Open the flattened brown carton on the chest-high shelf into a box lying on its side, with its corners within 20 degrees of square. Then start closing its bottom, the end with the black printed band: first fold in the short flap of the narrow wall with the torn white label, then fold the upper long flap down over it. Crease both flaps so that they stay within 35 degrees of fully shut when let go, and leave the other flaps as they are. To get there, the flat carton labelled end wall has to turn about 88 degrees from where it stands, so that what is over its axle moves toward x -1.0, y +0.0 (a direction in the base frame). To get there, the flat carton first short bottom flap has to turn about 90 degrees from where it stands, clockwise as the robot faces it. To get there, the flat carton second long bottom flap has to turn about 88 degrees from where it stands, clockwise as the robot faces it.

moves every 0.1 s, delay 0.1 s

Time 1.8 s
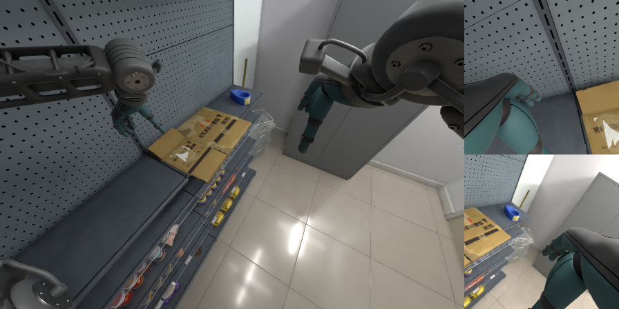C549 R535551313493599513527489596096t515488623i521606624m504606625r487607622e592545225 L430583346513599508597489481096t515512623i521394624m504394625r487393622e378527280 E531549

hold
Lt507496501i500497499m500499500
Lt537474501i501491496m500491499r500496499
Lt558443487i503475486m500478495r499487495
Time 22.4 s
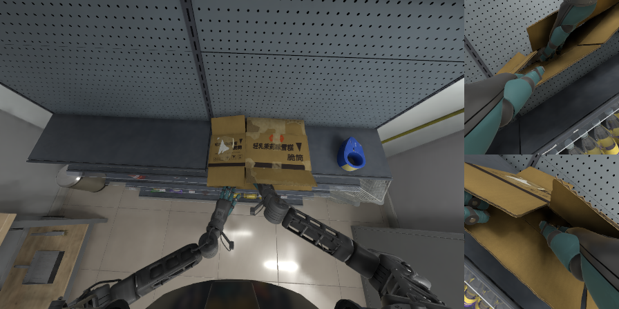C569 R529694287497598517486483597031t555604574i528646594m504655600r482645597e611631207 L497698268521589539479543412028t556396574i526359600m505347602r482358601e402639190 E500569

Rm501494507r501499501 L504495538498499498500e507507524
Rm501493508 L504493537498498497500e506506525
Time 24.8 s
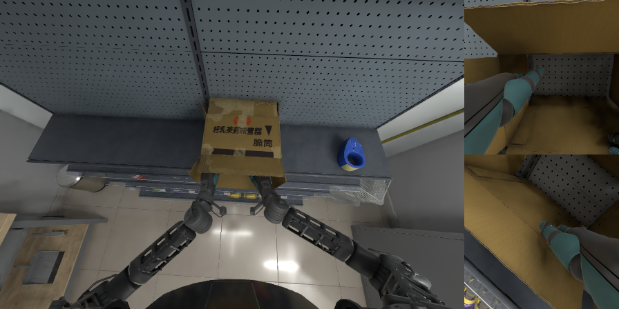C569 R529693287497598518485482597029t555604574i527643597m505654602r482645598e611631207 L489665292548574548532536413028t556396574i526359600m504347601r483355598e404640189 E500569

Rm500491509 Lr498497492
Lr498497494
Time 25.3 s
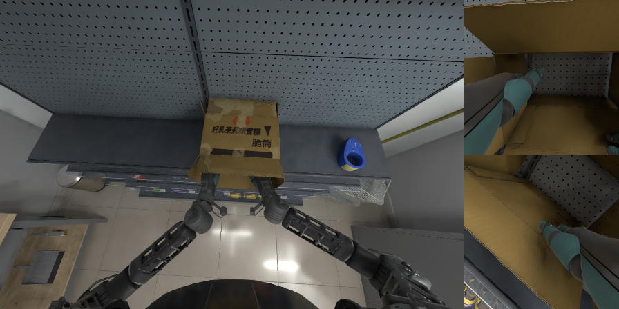C569 R529693287497598518485482597029t555604574i527643597m506653602r482645598e611631207 L489665292548574548532536412028t556396574i526359600m504347601r484356595e404640189 E500569

Rm498492509 L497508479499502506500e491493492
Rm498492508 L496514467497504510500
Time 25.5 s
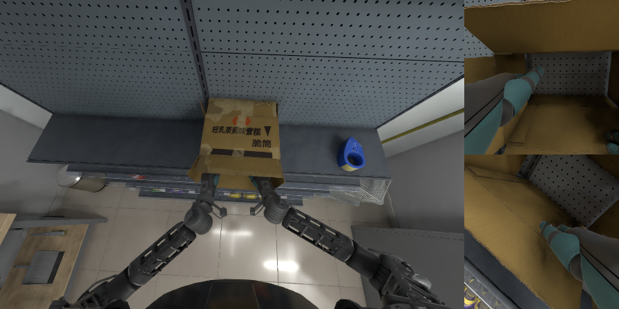C569 R529693287497598518485482597029t555604574i527643597m505653602r482645598e611631207 L489667289546576547529537412028t556396574i526359600m504347601r482353592e402639187 E500569

L493517462497505512500r497498499
L491519459498505512500r501501503
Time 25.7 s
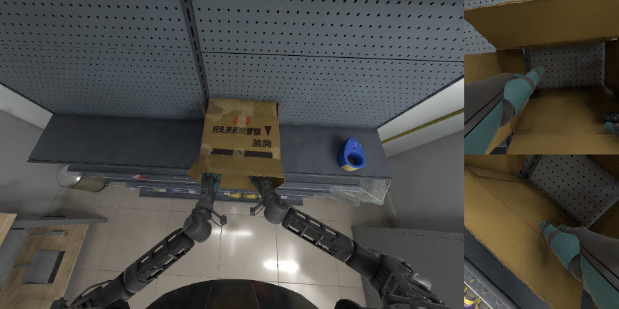C569 R529693287497598518485482597029t555604574i527643597m505653602r482645598e611631207 L487670281541580543523537410028t556396574i526359600m504347601r480352591e399636184 E500569

L485521456498505512500r502502504
L480522456498505513500r502503504e475477483
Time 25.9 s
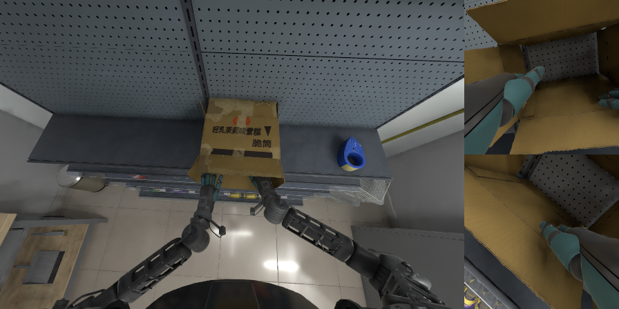C569 R529693287497598518485482597029t555604574i527643597m505653602r482645598e611631207 L483676269533585540515538409028t556396574i526359600m504347601r481353594e396632179 E500569

L475523457499505513500r501502504e473475487
L469523464499506513500
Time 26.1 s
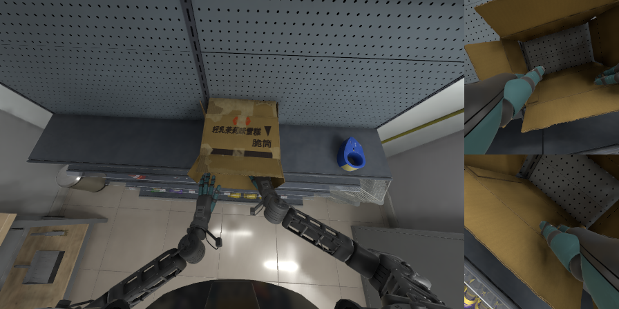C569 R529694287497598518485482597029t555604574i527643597m505653602r482645598e611631207 L479680263528587539509538408028t556396574i526359600m504347601r482354596e390627177 E500569

L463523474499506514500
Rm498492508 L457521486500506515500r501500500
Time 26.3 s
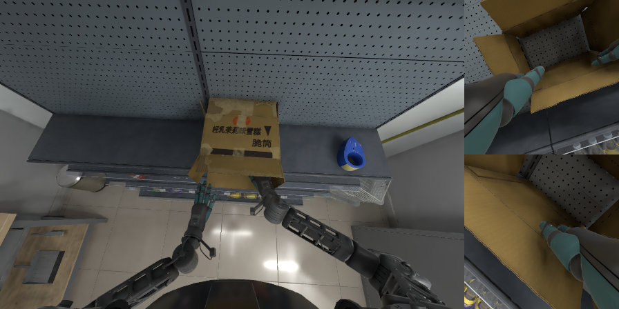C569 R529693287497598518485482597029t555604574i527643597m505653602r482645598e611631207 L469685256519591538499539408028t556396574i526359600m504347601r482355597e384622176 E500569

L452519494501506514500r501501500
L453517499501506512500
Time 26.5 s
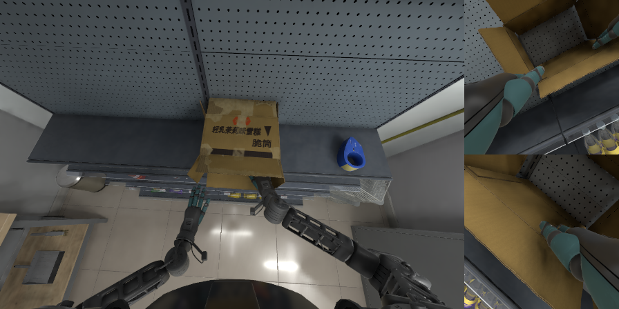C569 R529693287497598518485482597029t555604574i527643597m505653602r482645598e611631207 L461689255514592538493539408028t556396574i526359600m504347601r483355598e378616177 E500569

L460514502501505510500
L473512512501504507500r500501500
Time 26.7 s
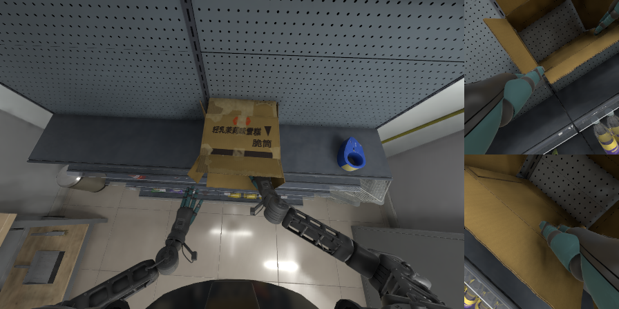C569 R528693287497598518485482597029t555604574i527643597m504653602r482645598e611631207 L452692256508592538487539409028t556396574i526359600m504347601r483358601e373612180 E500569

Rm499493508 L488509533r500501500e498507518
L499506544500501501500r499497495
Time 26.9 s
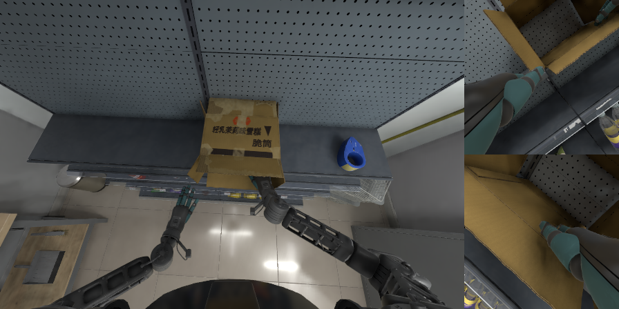C569 R528693287497598518485482597029t555604574i527643597m504654602r482645598e611631207 L448694261506592538484539409028t556396574i526359600m504347601r483360604e373612183 E500569

L505503537
L510502515
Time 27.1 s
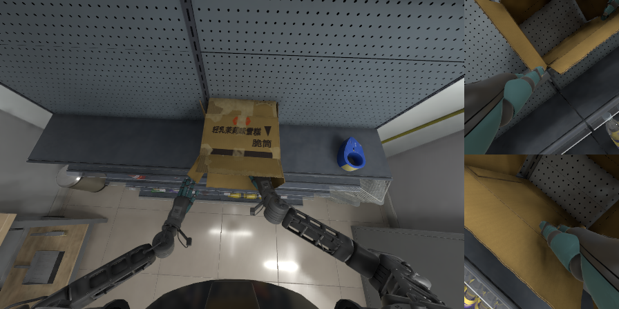C569 R529693287497598518485482597029t555604574i527643597m504654602r482645598e611631207 L449695270507592538483539409028t556396574i526359600m504347601r483359602e374616186 E500569

L519501491
Rm499493507 L529500479
